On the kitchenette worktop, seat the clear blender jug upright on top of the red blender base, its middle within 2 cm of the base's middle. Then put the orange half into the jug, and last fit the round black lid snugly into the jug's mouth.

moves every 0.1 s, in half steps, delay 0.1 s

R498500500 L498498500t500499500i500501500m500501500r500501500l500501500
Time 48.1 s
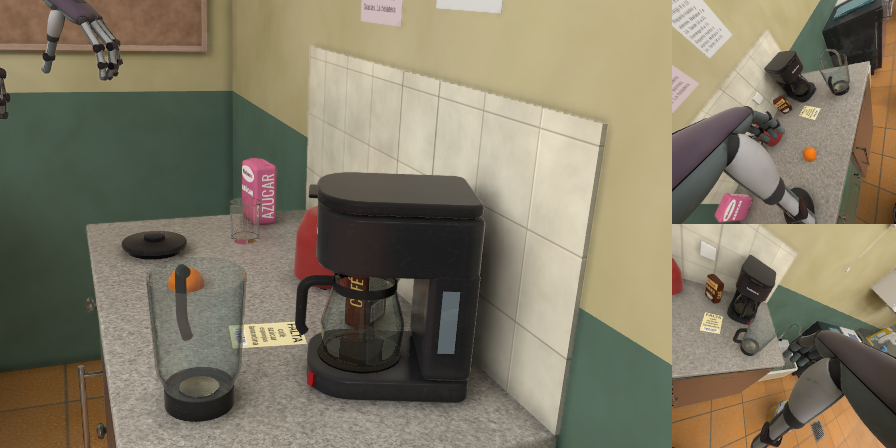C518 R372544499500600500594500466114t515476637i521609641m504609641r487610636l472611618e260512480 L376543603500600500406500534114t515524637i521391641m504391641r487390636l472389618e270522635

R496498488500496500500 L504502488500500498500t500489502i500512500m500512500r500512500l501510503
R490498470500490500500 L512508472500498496500
R485496440500482500500 L525516446498496492500t500483502i500512500m500512500r500512500l500515501
R479494414500476500500 L537522420498494490500t500486500i500512500m500512500r500512500l500512500
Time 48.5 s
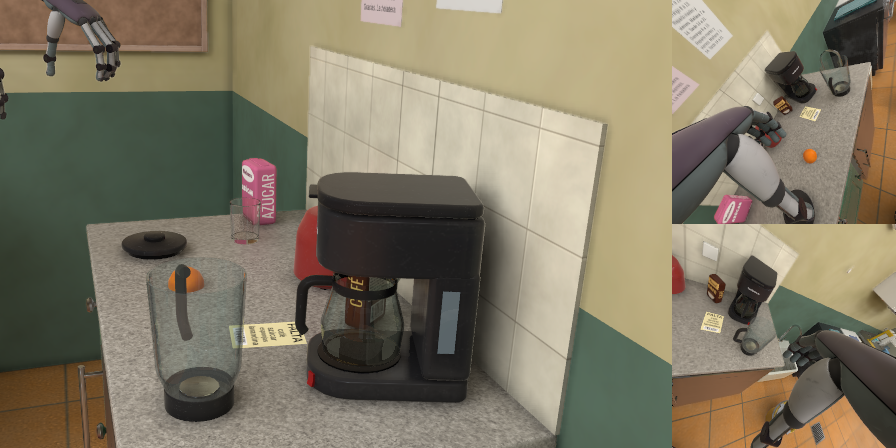C518 R371544496500600500595500469114t515476637i521609641m504609641r487610636l472611618e259512480 L377544601501600500406501534097t515514639i521402641m504402640r487401636l473399621e270521635

R473492392500470500500 L547528398496494486500t500488500i500512500m500512500r500512500l500510499
R471490380500464500500 L555532389496494484500t500490500i500512500m500512500r500512500l500511500
R469492372500462500500 L557536383496494484500t500489500i500512500m500512500r500512500l500512500
R469490370500460498500 L557536381496492482500t500489500i500512500m500512500r500512500l500512500
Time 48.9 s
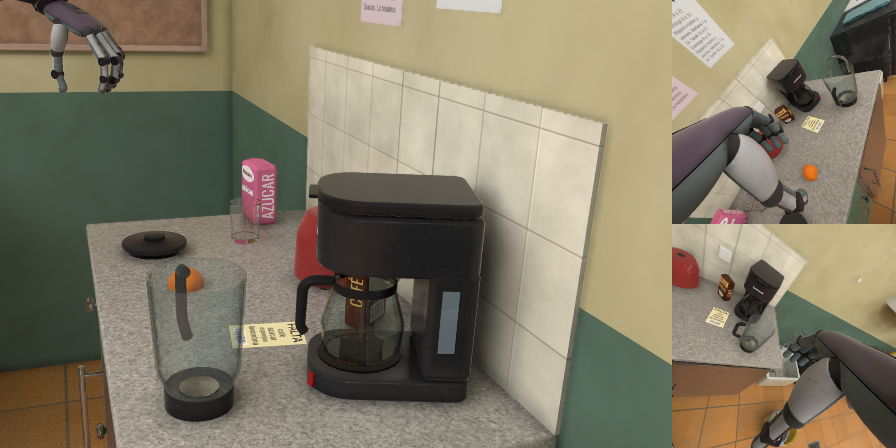C518 R367543479500600500599500486114t515476637i521609641m504609641r487610636l472611618e253514477 L386548585509600499405509530068t515499640i521416641m504416641r488415636l473414621e274519631

R467492370500462498500 L557536381496492482500t500492500i500512500m500512500r500512500l500512500
R467492370500460500500 L559536381496492482500t500495500i500512500m500512500r500512500l500511500
R469492374500462500500 L559536381496494482500t500496500i500505500m500505500r500505500l500505500
R471492380500462500500 L559538381496494482500t500495500i500505500m500505500r500505500l500504500
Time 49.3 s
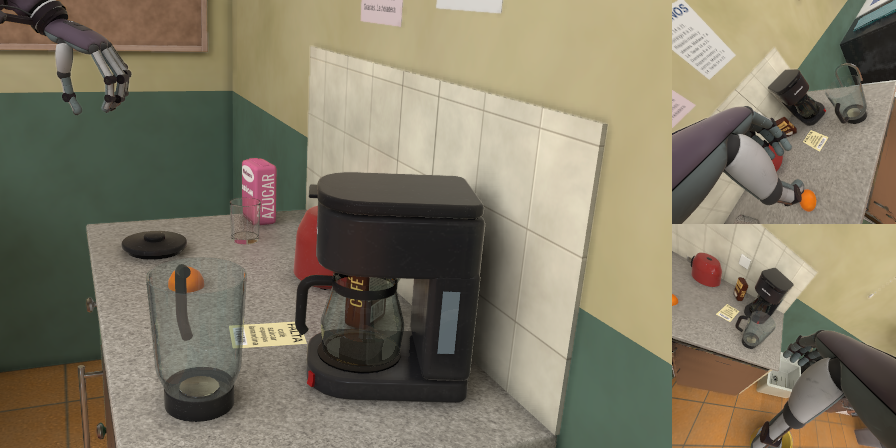C518 R362542458500600500600500508114t515476637i521609641m504609641r487610636l472611618e251515475 L396554565518598498405518525042t515489640i521431641m504431641r487431636l473429621e282515625

R473492390500466500500 L559536381494494482500t500494500
R475492404498470500500 L557536381494492482500t500497499i500506498m500504499
R479492420498474500500 L557536381494492482500t500497500i500501500m500501500
R483494436498480500500 L557536383494492482500t500491499i500505499m500503499
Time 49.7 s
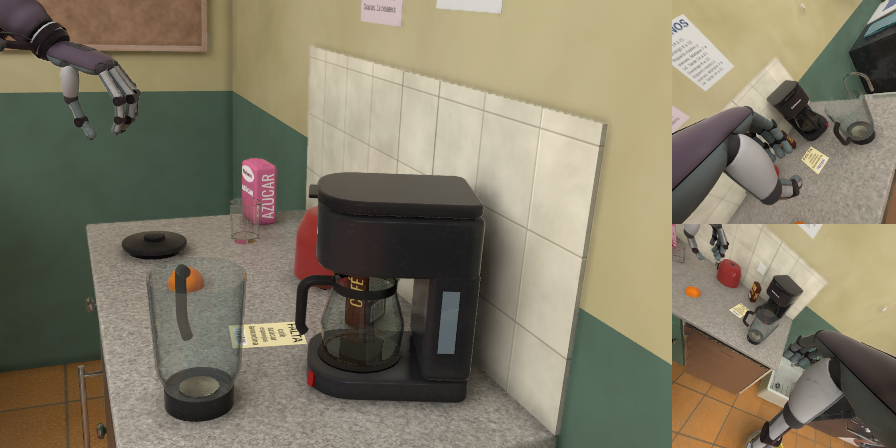C518 R358541440500600500596500527114t515476637i521609641m504609641r487610636l472611618e259514474 L407560545527596497406527521032t515483639i521436640m504435640r488434636l473431621e297512620

R486496456500486500500 L559534381494494482500t501483497i499508498m500505499
L559534381494494482500t500501500i500498500m500499500
L557536381494494482500
R496498500 L557538383494492482500t499510502
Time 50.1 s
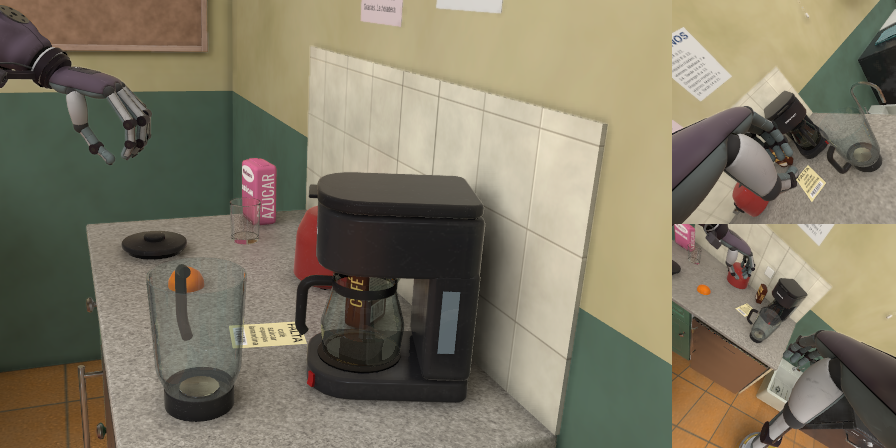C518 R356540432500600500594500535114t515476637i521609641m504609641r487610636l472611618e265515473 L417566525536593496408536517022t515475638i521439639m504437640r488434636l473431621e321515615

L557542385496492482500
L557544385496492480500
R498498502 L555552389496492480500
L551558394494492480500
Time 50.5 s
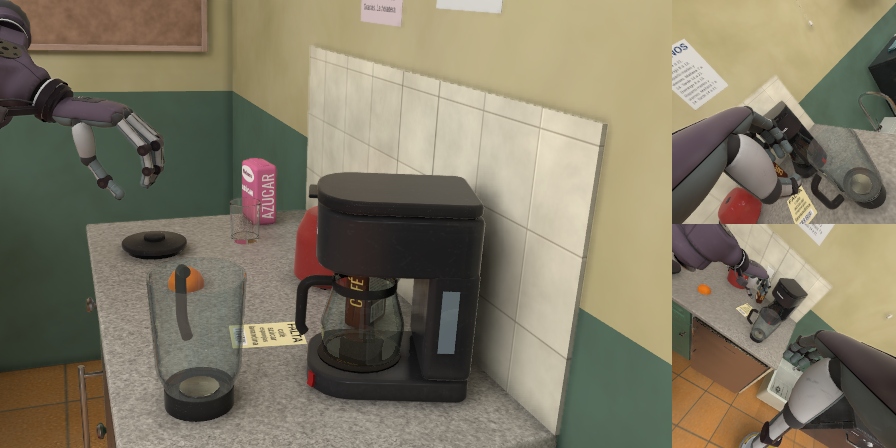C518 R356540432500600500594500535114t515476637i521609641m504609641r487610636l472611618e265515473 L427573506545589496412545512032t515481640i521434640m504434640r488434636l473432621e343524603

L543564408494494482500
L533566426496494484500
L523562448496496486500
L514556470498496488500
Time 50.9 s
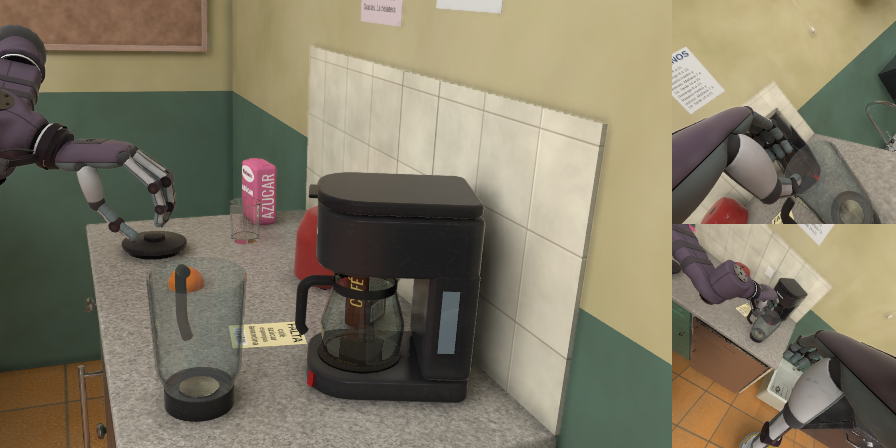C518 R356540432500600500594500535114t515476637i521609641m504609641r487610636l472611618e265515473 L435584491553585496416553507032t515481640i521434640m504434640r488434636l473432621e355534587

L506542486498498492500
L502524496
hold
hold
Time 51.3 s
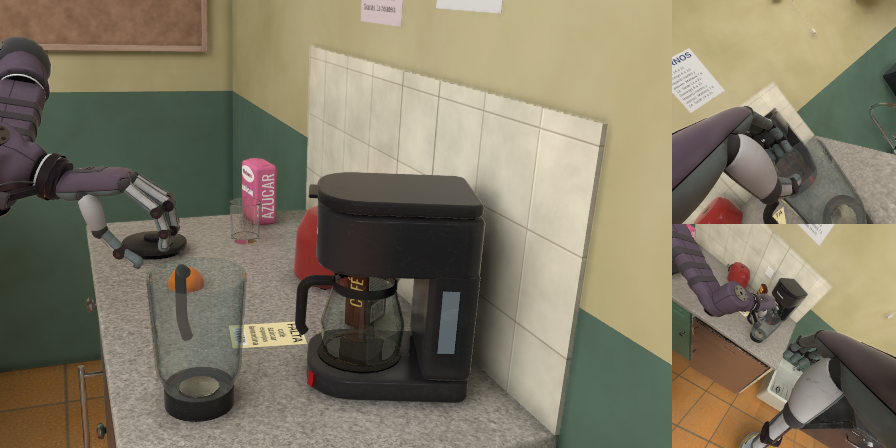C518 R356540432500600500594500535114t515476637i521609641m504609641r487610636l472611618e265515473 L437590488557582496418557506032t515481640i521434640m504434640r488434636l473432621e359539582

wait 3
R498496504 L498498506
R496496506
hold
hold
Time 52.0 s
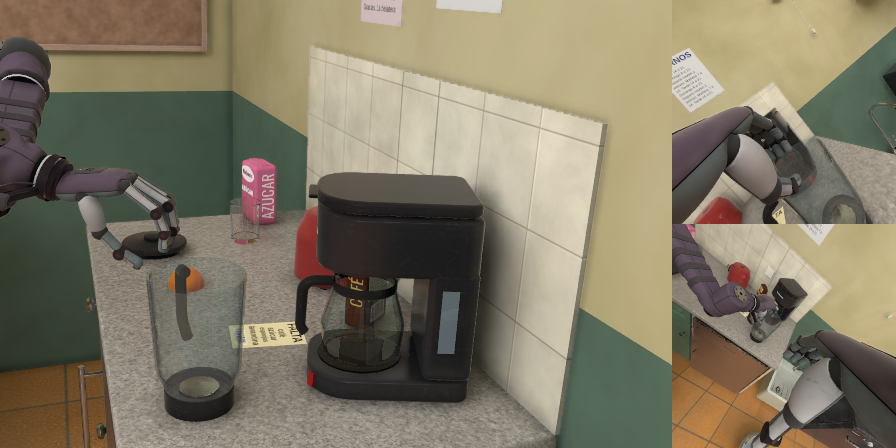C518 R356540432500600500594500535114t515476637i521609641m504609641r487610636l472611618e265515473 L437590488557582496418557506032t515481640i521434640m504434640r488434636l473432621e359539582

hold
L498500504
L498520504
L498542502
L498562502
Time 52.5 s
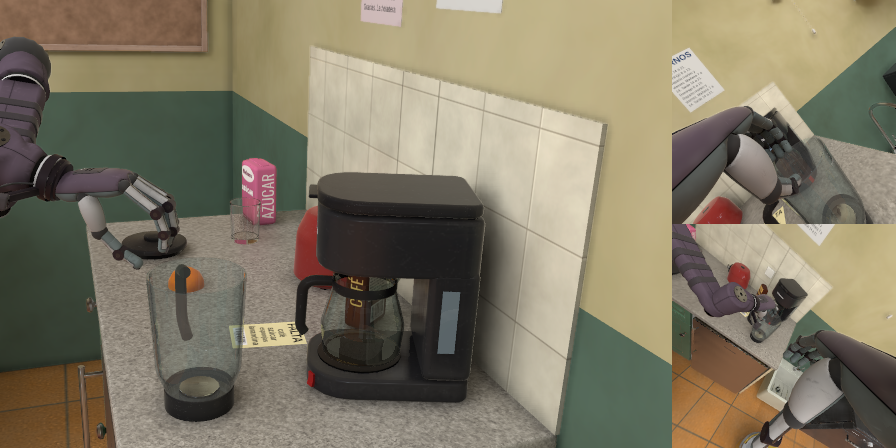C518 R356540432500600500594500535114t515476637i521609641m504609641r487610636l472611618e265515473 L436591488557582496418557506032t515481640i521434640m504434640r488434636l473432621e359539582

L498568500
L498568502
L498566502
L500556504
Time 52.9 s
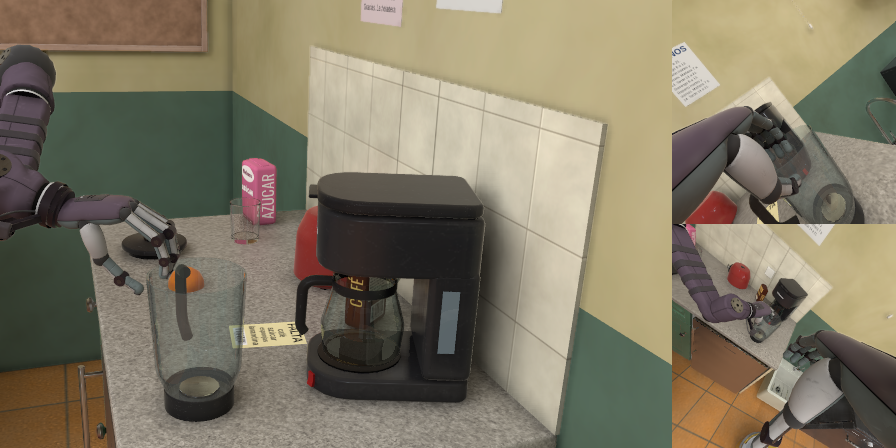C518 R356540432500600500594500535114t515476637i521609641m504609641r487610636l472611618e265515473 L436600488557582496418557506032t515481640i521434640m504434640r488434636l473432621e362543580

L498544502
L498526502
L498512502
hold
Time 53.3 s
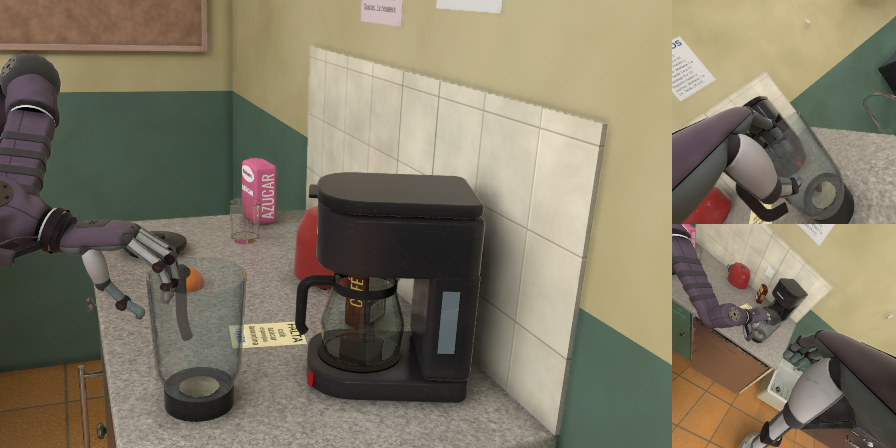C518 R356540432500600500594500535114t515476637i521609641m504609641r487610636l472611618e265515473 L436610488557582496418557506032t515481640i521434640m504434640r488434636l473432621e364546579

Lt500494500i500504500m500504500r500505500l500505500
hold
Lt500494500i500504500m500505500r500505500l499500500
Lt500495500i500504500m500505500r500505500l500498500
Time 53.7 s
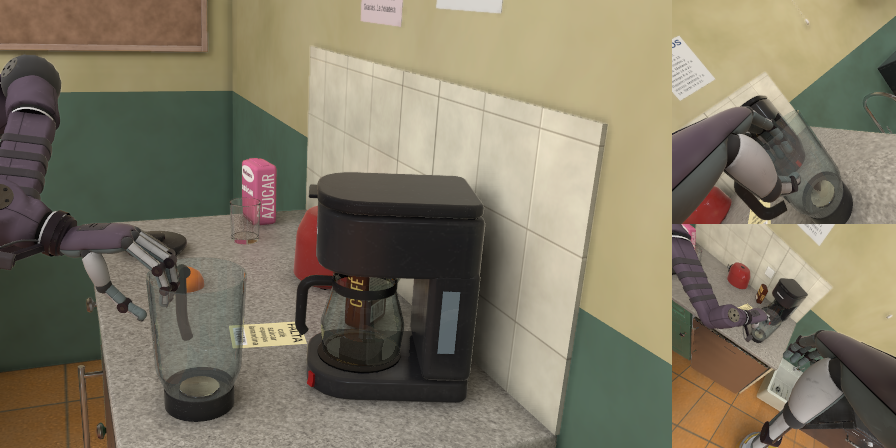C518 R356540432500600500594500535114t515476637i521609641m504609641r487610636l472611618e265515473 L436611488557582496418557506025t515477640i521437640m504437640r487437636l473434621e364546579

Lt500496500i500504500r500505500
Lt500496500i500504500m500505500r500505500
Lt500496500i500504500m500505500r500505500
Lt500496500i500504500r500505500
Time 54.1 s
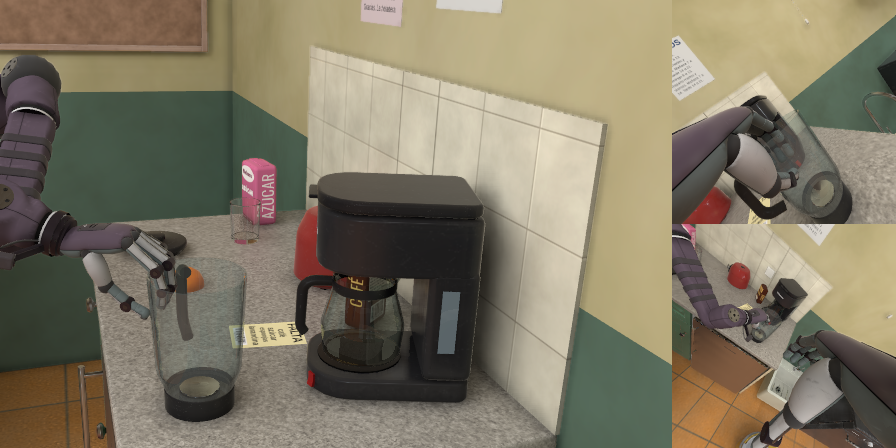C518 R356540432500600500594500535114t515476637i521609641m504609641r487610636l472611618e265515473 L436611488557582496418557506015t515472640i521442640m504442640r488443636l473432621e364546579

Lt500496500i500504500m500505500r500505500
Lt500501500i500504500m500505500r500505500
Li500504500m500505500r500506500
Li500504500m500505500r500501499
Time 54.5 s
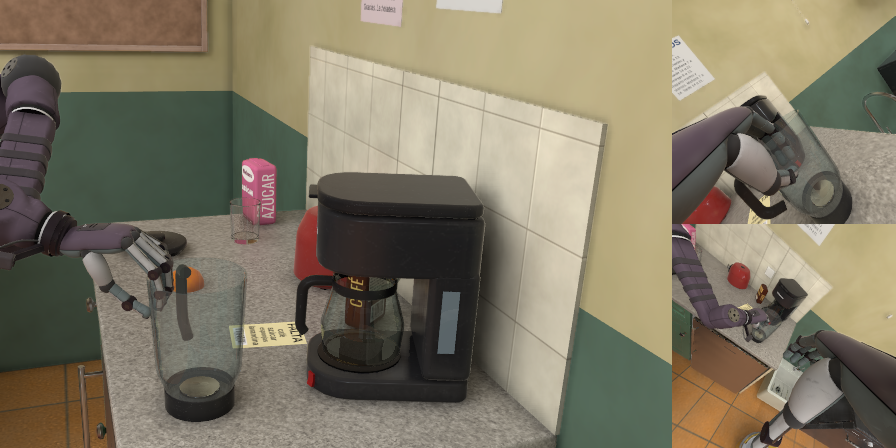C518 R356540432500600500594500535114t515476637i521609641m504609641r487610636l472611618e265515473 L436611488557582496418557506008t515469640i521446640m504447640r488448636l473432621e364546579

Li500504500m500504500
Lt500498499i500500499m500499500r500502499l500501500
Lt501487496i499505497m500501498r500502499
Lt502478493i499509495m500504497r500503499
Lt502477492i499511495r501504498l500502499
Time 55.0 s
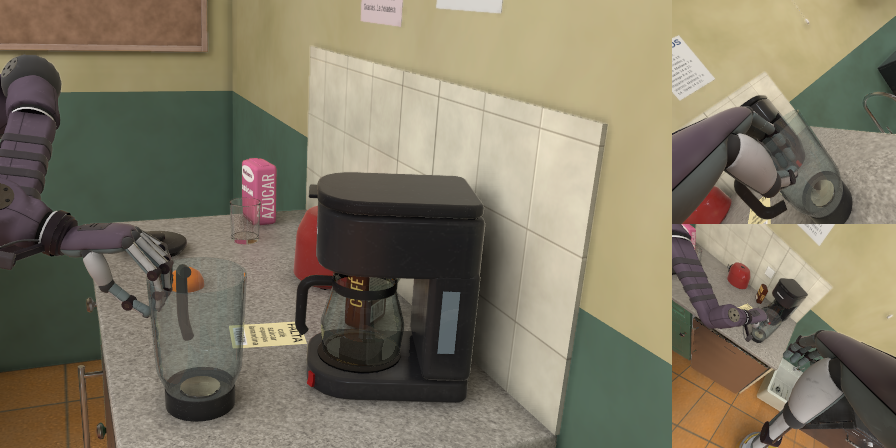C518 R356540432500600500594500535114t515476637i521609641m504609641r487610636l472611618e265515473 L436611488557582496418557506002t515468639i521450640m504452640r487449636l472432621e364546579

Lt502477492i499512495m500506497r501505498
Lt502475490i498514493m501507496
Lt502477492i498514494
Lt501483494i499511495m500505497
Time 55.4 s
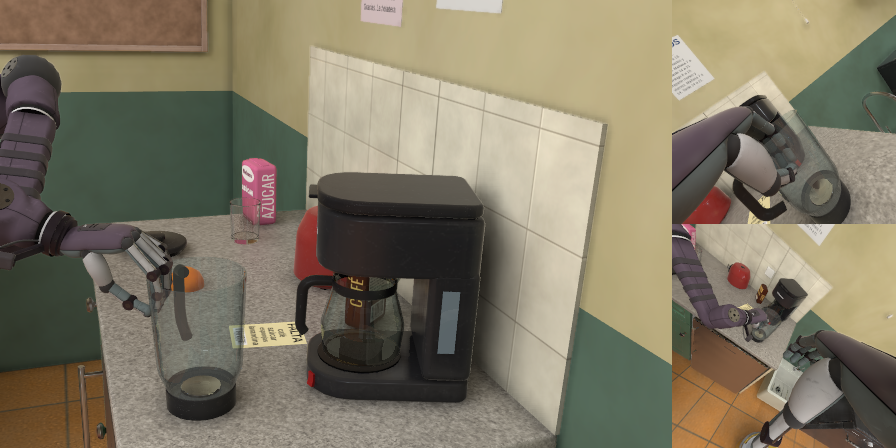C518 R356540432500600500594500535114t515476637i521609641m504609641r487610636l472611618e265515473 L436611488557582496418557506000t515466638i520450640m504453639r488450636l472434620e364546579

Lt501480493i500512495
Lt502477491i500513494m500506497
Lt501483494i499510495m501505497
hold
L498494502t500483494
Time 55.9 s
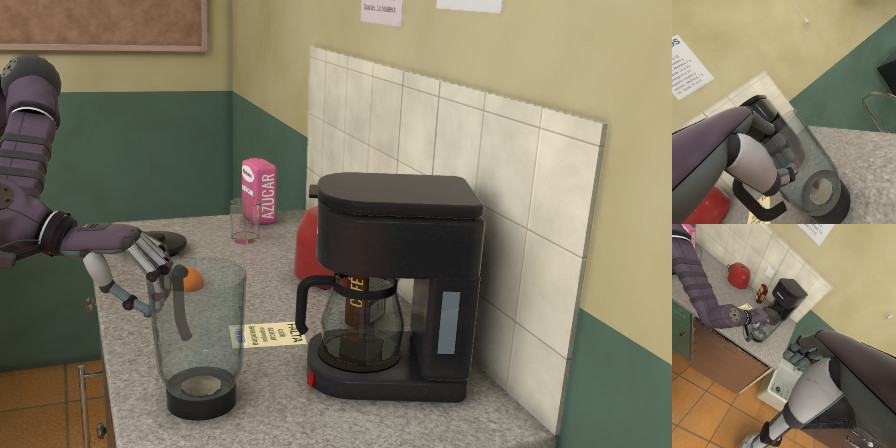C518 R356540432500600500594500535114t515476637i521609641m504609641r487610636l472611618e265515473 L436611488557582496418557506000t516466639i520450640m504453639r488451636l472434620e364546579

Lt500481493i500511495
Lt501478492i500512494m500506497
Lt500483495i500510496m500505498
hold
Lt500483494
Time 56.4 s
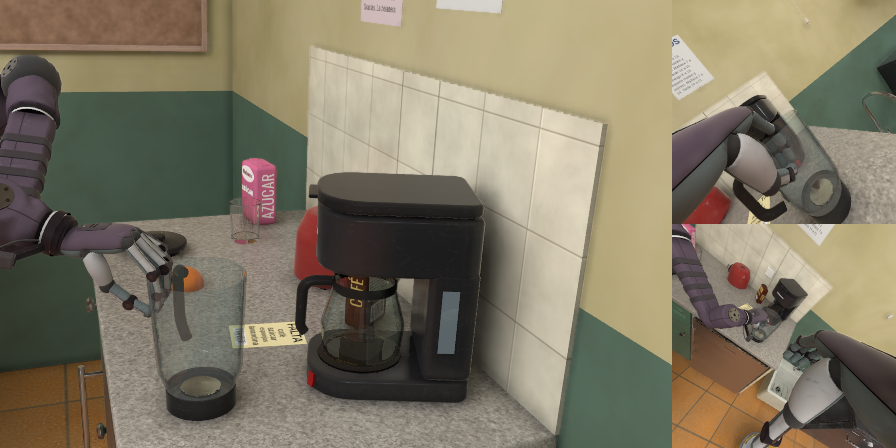C518 R356540432500600500594500535114t515476637i521609641m504609641r487610636l472611618e265515473 L436611488556582496418557506000t516466639i521451640m504453639r488451636l472434620e364546579

hold
L498488504
L498474504
L500452510t499481493i499510495m500505497l501500500
L504428520t500477492i498511495
L514410544t500473490i498512494m500505497
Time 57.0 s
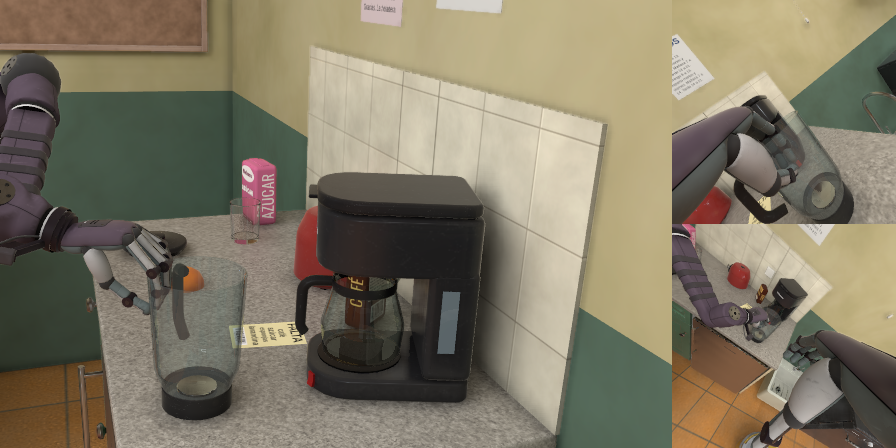C518 R356540432500600500594500535114t515476637i521609641m504609641r487610636l472611618e265515473 L436609488556583496417556506001t516468639i521451640m504454640r488451636l472434620e363545580

L523402572500500496500t500472489i499513493m500506496r500504498
L535402596t500473489l500501500e469454580
L541410610
L545418618502500496500
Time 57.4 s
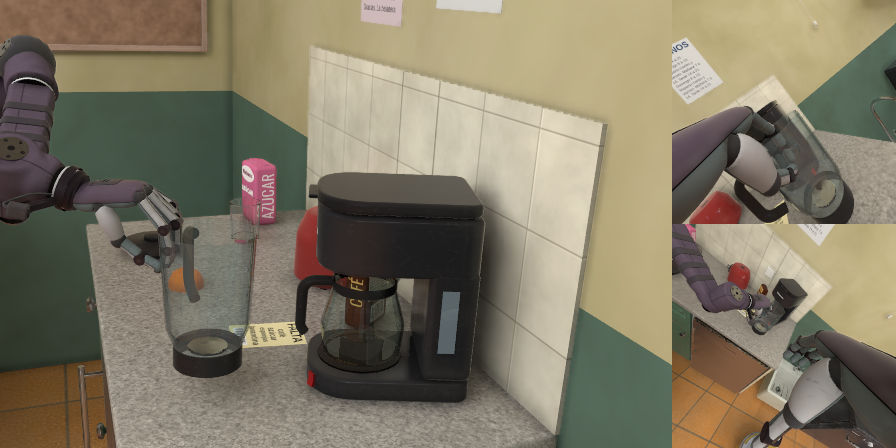C518 R356540432500600500594500535114t515476637i521609641m504609641r487610636l472611618e265515473 L440594497556583496418556505000t516467639i521451639m504454639r488451636l473434620e359538589

L545424622
R498498502 L547428624
L549432626
L549438628
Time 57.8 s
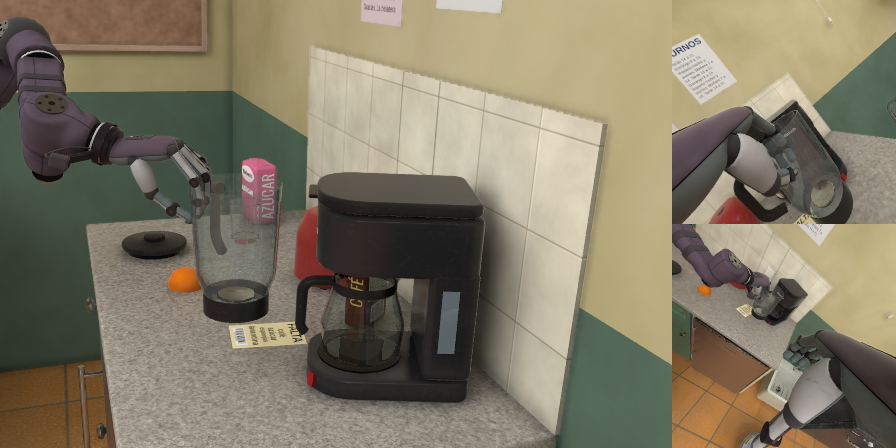C518 R356540432500600500594500535114t515476637i521609641m504609641r487610636l472611618e265515473 L448582516557582496418557506000t516467639i522451639m504454639r488451636l472434620e351531603

L551442630500498496500
L551448632
L549452632
L549456634
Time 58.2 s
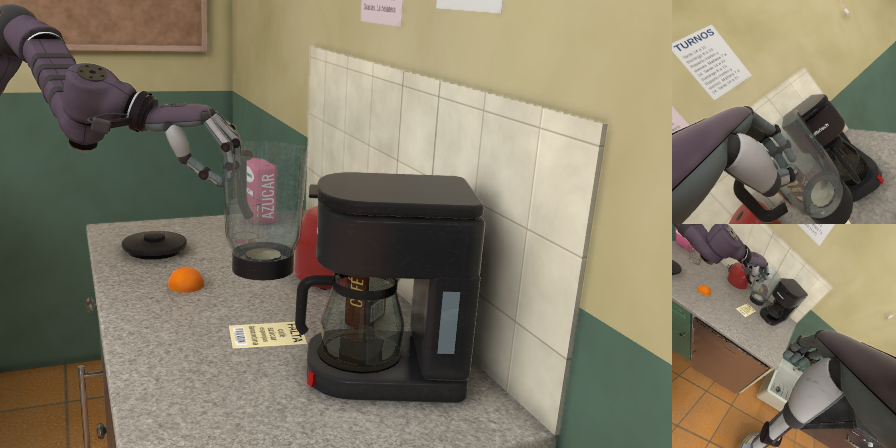C518 R356540433500600500594500535114t515476637i521609641m504609641r487610636l472611618e265515473 L457574537557582496418557505000t516467639i522451640m504454639r488451636l472434620e343526613

L551460634502500496500
L553464637
L553470635t499474490i498512494r501505497
L553474637
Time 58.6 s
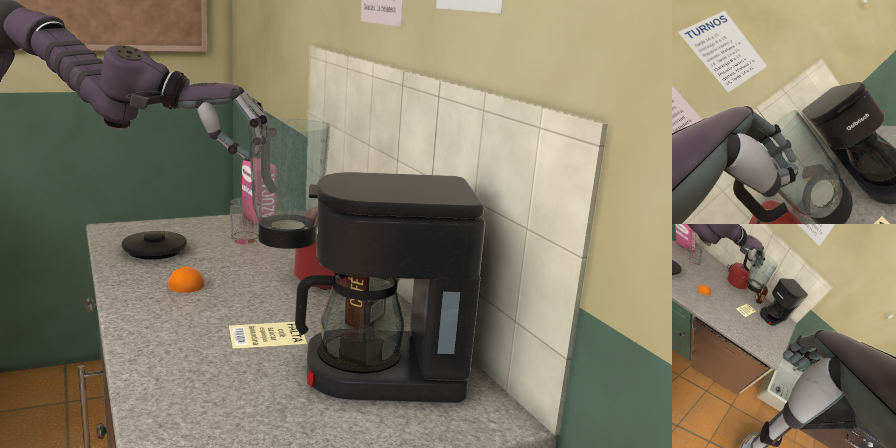C518 R356540433500600500594500535114t515476637i521609641m504609641r487610636l472611618e265515473 L466568559557582496418557505000t516467639i522451639m504454639r488451636l472434620e338524619

L551478636
L551482636
L551486634
L547490626
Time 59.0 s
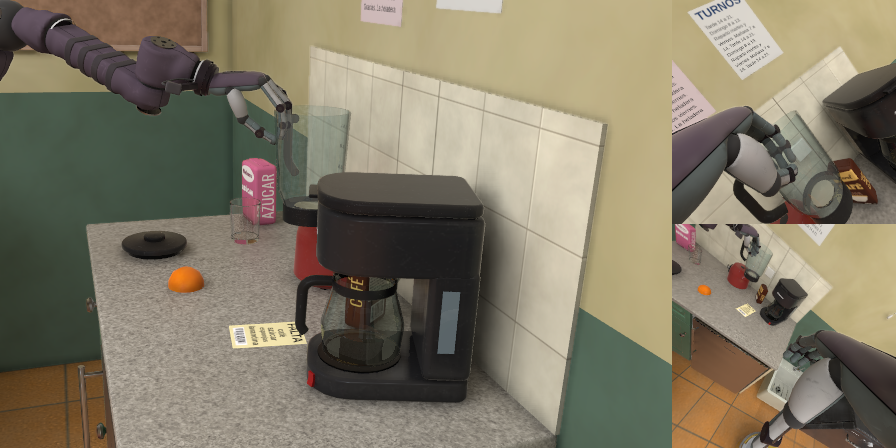C518 R356540433500600500594500535114t515476637i521609641m504609641r487610636l472611618e265515473 L475565581557582496418557505000t516467639i521451640m504454639r488452635l472435620e336525624

L543492616
L539494600
L533494586
L527494570
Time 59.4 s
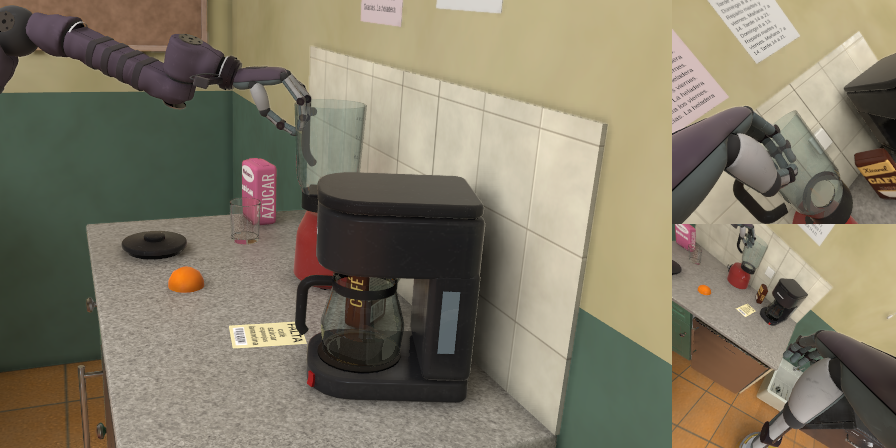C518 R356540433500600500594500535114t515476637i521609641m504609641r487610636l472611618e265515473 L483565601557582496418557505000t516467639i521451640m504454639r488452635l472435620e339528628

L521494556t498474490r500504498l500501500
L516492540
hold
hold
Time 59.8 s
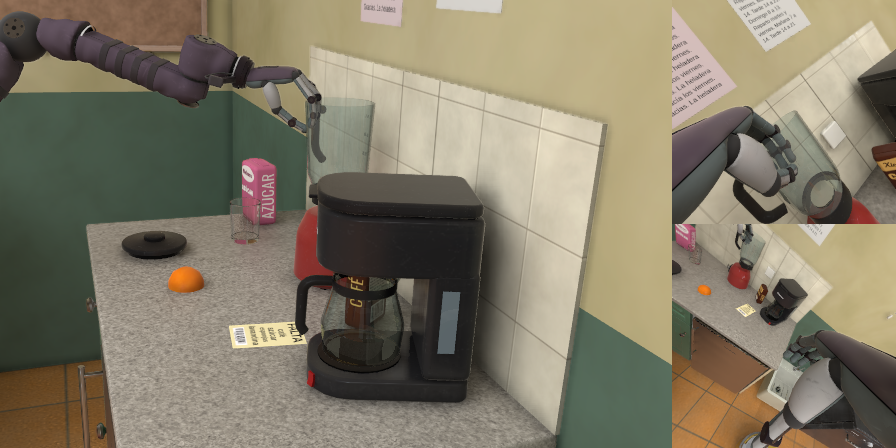C518 R356540433500600500594500535114t515476637i521609641m504609641r487610636l472611618e265515473 L487566612557582496418557505000t516467639i521451640m504454639r488452635l472435620e341531629

hold
hold
hold
hold
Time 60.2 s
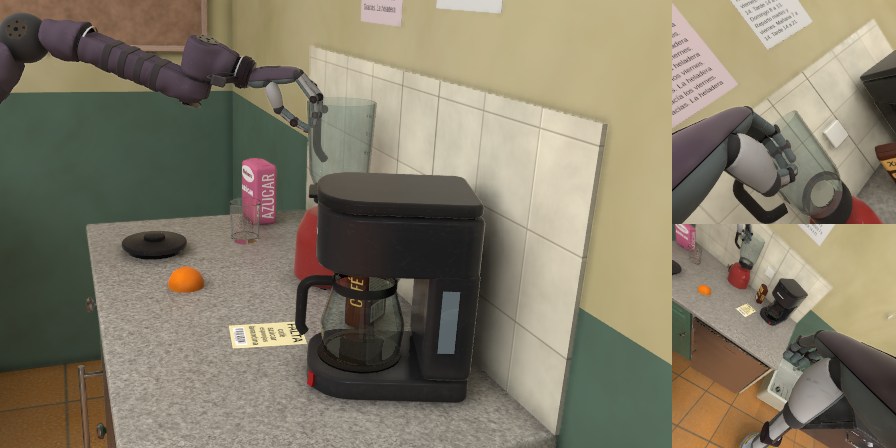C518 R356540433500600500594500535114t515476637i521609641m504609641r487610636l472611618e265515473 L487566613557582496418557505000t516467639i521451640m504454639r487452635l472435620e342531630

L498488496
hold
hold
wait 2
L498500502
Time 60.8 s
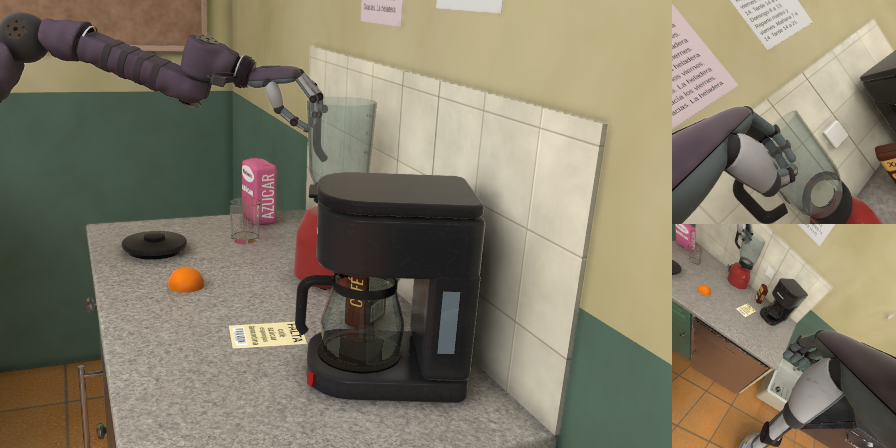C518 R356540433500600500594500535114t515476637i521609641m504609641r487610636l472611618e265515473 L487566613557582496418557505000t516467639i521451640m504454639r487452635l472435620e342531629

L498508504t497474490l500501500
L498516506
L498514506
L498512502
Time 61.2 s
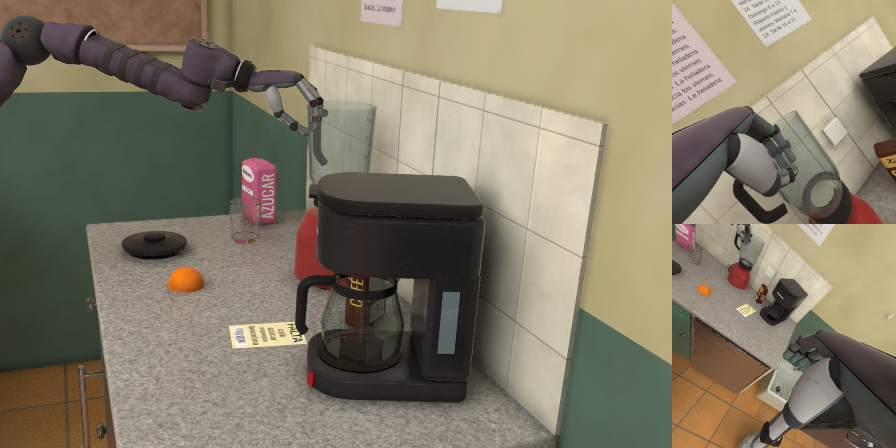C518 R356540433500600500594500535114t515476637i521609641m504609641r487610636l472611618e265515473 L488569614557582496418557505000t515467639i521451640m504454639r487452635l472435620e342532632

L496512500
L496510500
L498512500500500500500t497480493i499509496m501505497r501503498
Lt499493498i500503499m500502499r500501499
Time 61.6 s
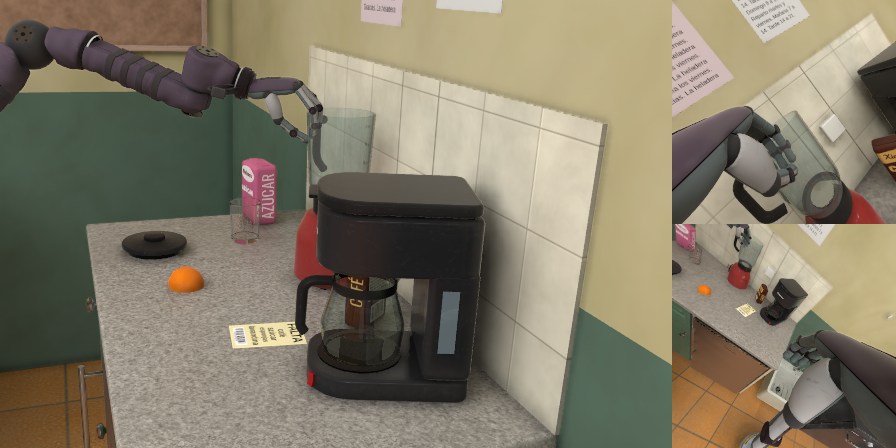C518 R356540433500600500594500535114t515476637i521609641m504609641r487610636l472611618e265515473 L487572614557582496418557505000t515467639i521451640m504454639r487452635l472435620e343535635

Lt500501500i500499500m500499500r500499500l500499500
Lt500503500i500497500m499497500r500497500l500496500
Lt500504500i500495500m500495500r500495500
L498500502500500498500t499514500i500486500m500486500r499487500l501491501
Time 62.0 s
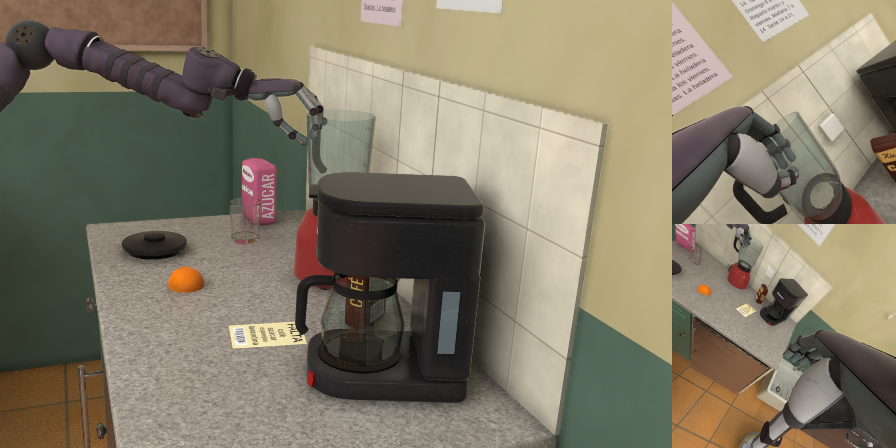C518 R356540433500600500594500535114t515476637i521609641m504609641r487610636l472611618e265515473 L487572614557582496418557505006t516471639i521449640m503452639r488450635l472433620e343535635

Lt499515500i500486501m500486501r500489501l501494500
Lt500509500i500490501m500487501r500493500l500496500
Lt500501500r500494500l500503500
Ll500505500
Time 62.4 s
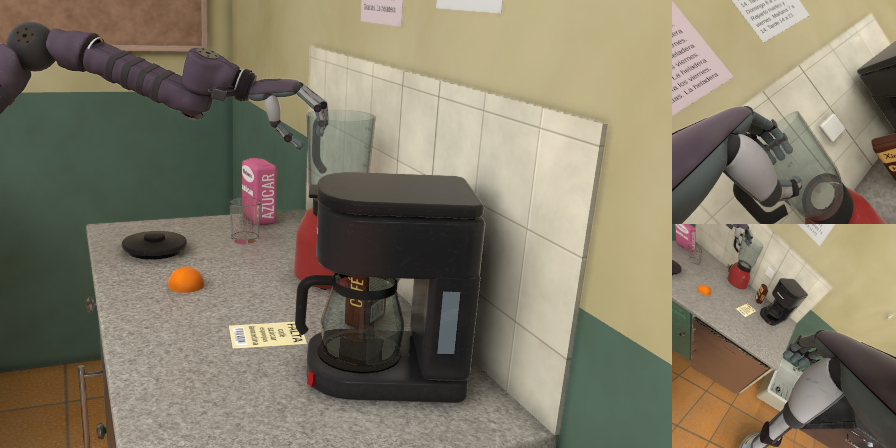C518 R356540433500600500594500535114t515476637i521609641m504609641r487610636l472611618e265515473 L488572614557582496418557505033t515484639i521435641m503436640r487438636l472426621e343536636

Lt500498500
hold
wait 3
L496502500
hold
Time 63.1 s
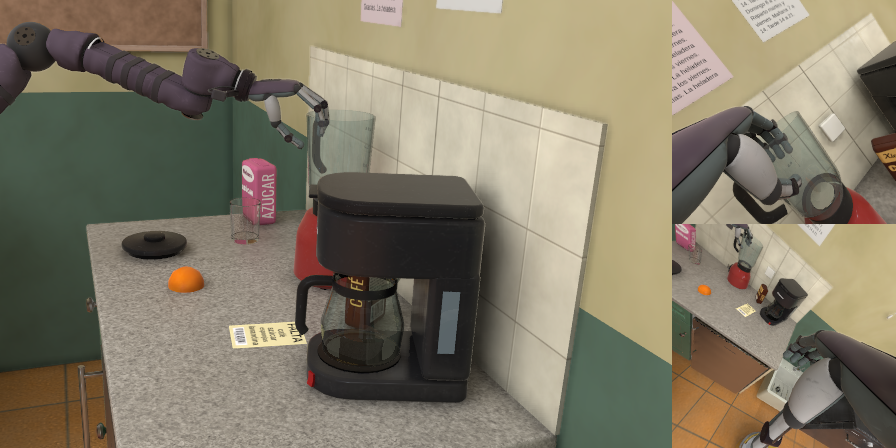C518 R356540433500600500594500535114t515476637i521609641m504609641r487610636l472611618e265515473 L488573614557582496418557505032t515482639i521435641m504435641r487434636l473431621e343536636

hold
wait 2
R498496500 L496496500
R498486500e504486502 L496484500e502488502
R498468500e504468502 L496468500e502470502
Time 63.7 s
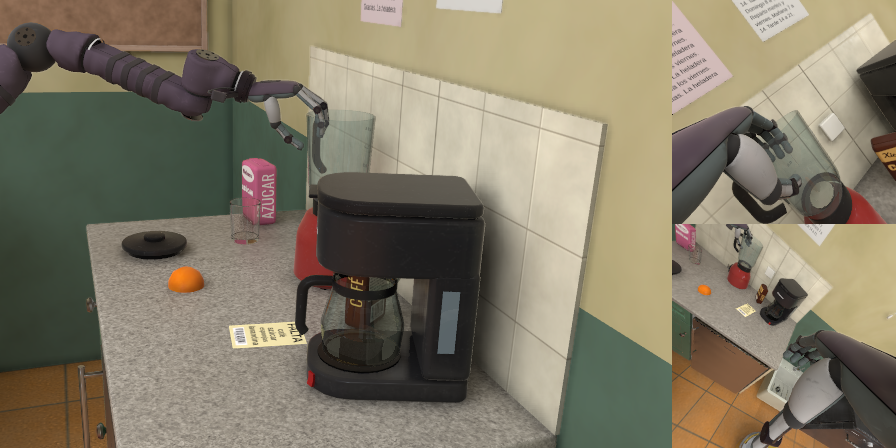C518 R356540433500600500594500535114t515476637i521609641m504609641r487610636l472611618e265515473 L487573614557582496418557505032t515482639i521435641m504435641r487434636l473431621e343536637

R496450500e502452500 L496450500e502454500
R496444500e502446500 L496444500e502446498
R496450500e500450500 L498450500e502452500
R498466500e502464500 L498466498e504466500
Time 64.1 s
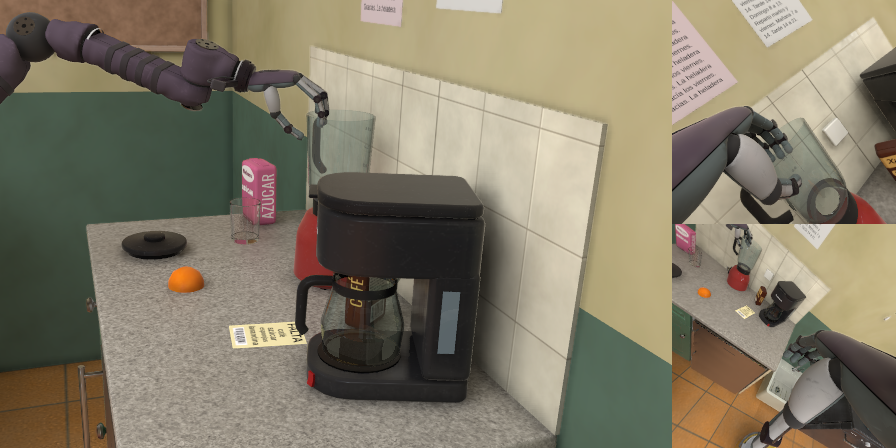C518 R356533433500600500594500535114t515476637i521609641m504609641r487610636l472611618e265509473 L487567614557582496418557505032t515482639i521435641m504435641r487434636l473431621e343530637

R498484500 Le502484502
hold
hold
hold
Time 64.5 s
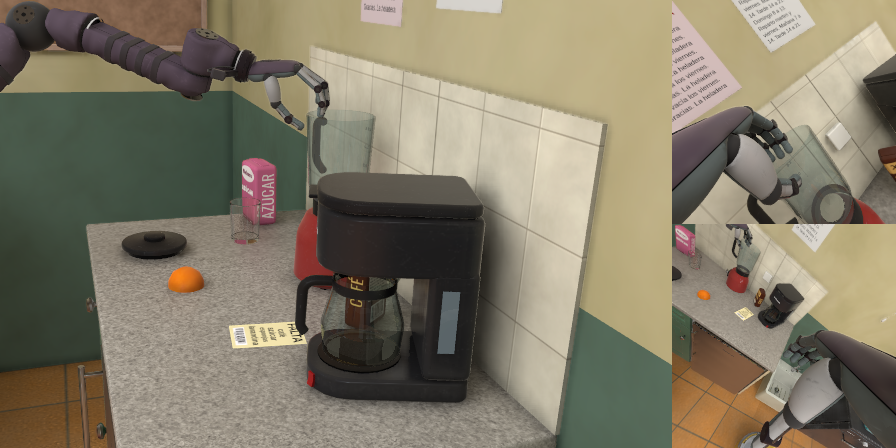C518 R356530433500600500594500535114t515476637i521609641m504609641r487610636l472611618e265504473 L487563614557582496418557505032t515482639i521435641m504435641r487434636l473431621e343526637

L494478500
R496498500 L488462498
L468450492500496504500
L442452485498490508500t500506500i500494500m500494500r500494500l500494500
L410466479496484514500t500518500i500482500m501484500r501487501l500486501
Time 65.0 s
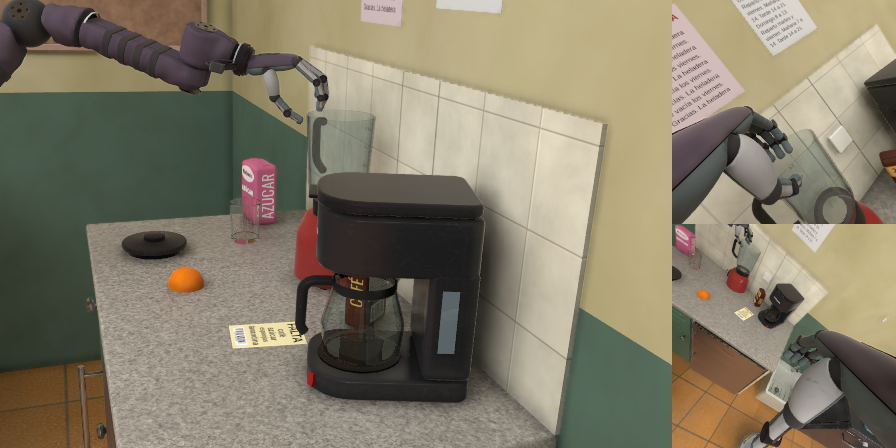C518 R356529433500600500594500535114t515476637i521609641m504609641r487610636l472611618e265504473 L486559613557582496418557505032t515482639i521435641m504435641r487434636l473431621e341522634

L388486477494478518500t500524501i500471500m501476501r501478501l500475501
L376518477494474522500t500533499i500466500m500470501r501471501l500469500
L378546475494474524500t500526498i500475499m500476501l500475497
L386572477494472526500t500518497i500485499m500480499r500481499
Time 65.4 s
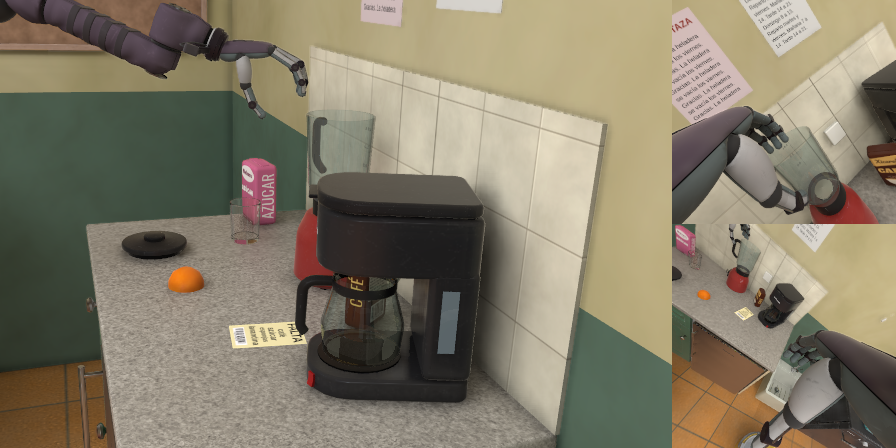C518 R356529433500600500594500535114t515476637i521609641m504609641r487610636l472611618e265504473 L470555610550586499414550494083t515507640i521406642m504410642r488411637l473405623e328511626

L398588477494474526500r499487499l500495498
L410602477494474526500l500498500
L420610479494474524500l500499500
L430616483494474524500l500498499
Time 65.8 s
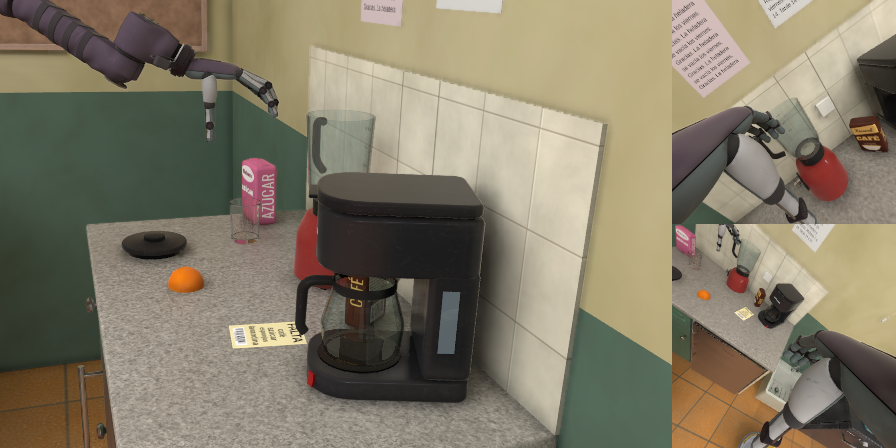C518 R356530433500600500594500535114t515476637i521609641m504609641r487610636l472611618e265504473 L453569606538593502410537479114t515524637i521391641m504391641r487390636l472391619e319507624

L436620485494476524500
L440622487494476522500
L442624487496476522500
L446626489496476522500
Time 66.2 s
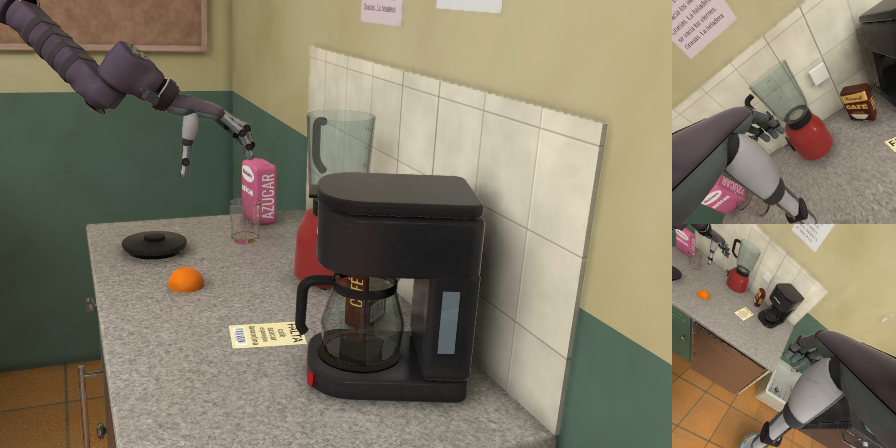C518 R356530433500600500594500535114t515476637i521609641m504609641r487610636l472611618e265504473 L441588603525597503410524465114t515525637i521391641m504390641r487390636l472389618e320507624

L448626489494478522500
L454624490494478522500
L458618492494478520500
L468608494496480518500
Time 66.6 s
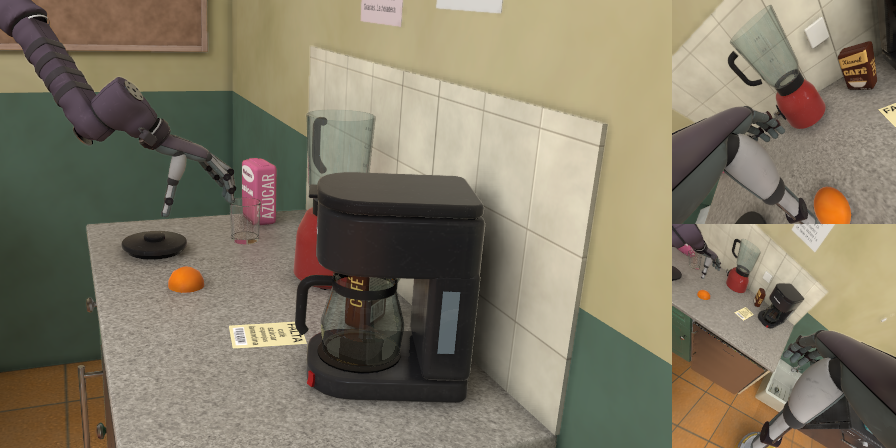C518 R356530433500600500594500535114t515476637i521609641m504609641r487610636l472611618e265504473 L432610602512599502413512452114t515525637i521391641m504390641r487390636l472389618e328510623

L474596496496482516500
L484578498496486512500
L490560498498490510500
L494538500498494506500
